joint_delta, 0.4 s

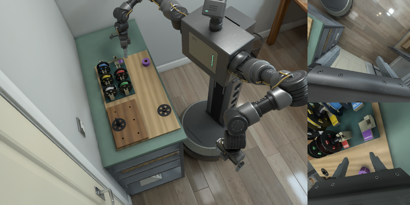R joints 80 99 -98 110 -55 10 -49, 339 -556 122, 25 29 -92, -45 -81 -38, 64. L joints -21 135 14 107 -63 35 130, 438 490 365, 0 0 -100, 0 100 0, 110. Torso joints 794. Base. Camera 834 691 1500, -24 -48 -84, -79 60 -12

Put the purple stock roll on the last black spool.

R482560471612552428346507 L500500500500500499500500 B500500500
